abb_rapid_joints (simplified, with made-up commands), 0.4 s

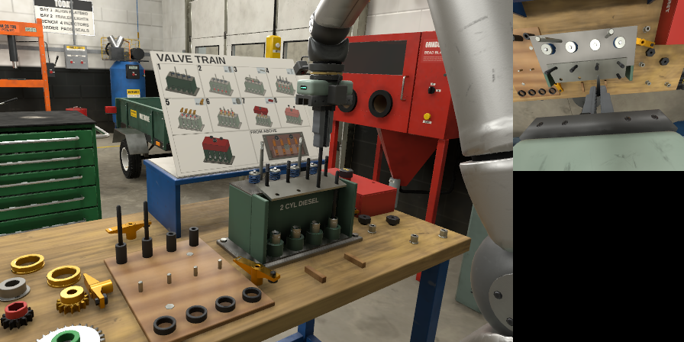R joints -1 20 -27 94 9 69 -28, 506 -174 229, -1 0 -100, 1 -100 0, 7. Torso joints 459. Base. Camera -55 367 366, 80 -54 -26, -55 -83 4
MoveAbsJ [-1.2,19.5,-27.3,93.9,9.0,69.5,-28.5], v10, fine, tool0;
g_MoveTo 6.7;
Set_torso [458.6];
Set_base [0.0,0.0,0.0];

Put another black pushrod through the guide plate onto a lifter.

MoveAbsJ [-0.6,21.6,-26.6,97.8,10.1,63.8,-29.3], v150, fine, tool0;
g_MoveTo 0.0;
Set_base [0.0,-0.1,0.0];
